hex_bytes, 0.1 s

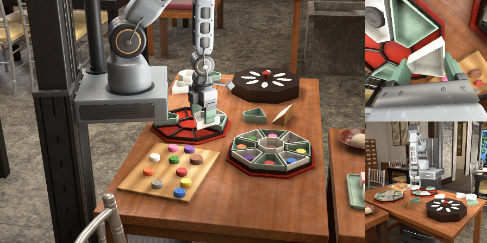R 51 757 1667, 1 100 0, 52 0 -86, 73. Base. Camera 834, -1 42 91, 100 2 0

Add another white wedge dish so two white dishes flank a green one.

8068028108008008004A7800800800
